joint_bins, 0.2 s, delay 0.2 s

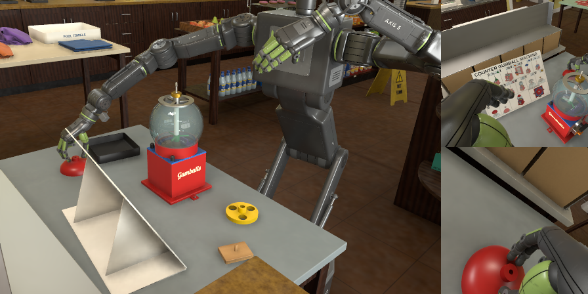R joints 63 51 -94 41 85 -24 18, 584 -554 49, 1 -2 -100, 94 -34 1, 37, tips 15 20 124, 24 73 125, 6 73 125, -10 40 65, -21 40 59. L joints 100 60 -69 113 109 -69 43, 416 126 489, -22 -46 -86, -90 43 0, 96, tips 15 12 123, 21 -106 124, 4 -106 125, -13 -107 122, -28 -104 102. Torso joints 426. Base. Camera 1319 616 722, -73 -53 -43, -60 80 5

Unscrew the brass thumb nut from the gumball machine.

140 141 122 153 107 119 155 104 128 127 128 128 128 128 128 129 128 128 128 128 128 128 128 128 128 128 128 128 128 128 255 128 128 128 128 128 128 128 128 128 128 128 128 128 128 128 128 128 128 128
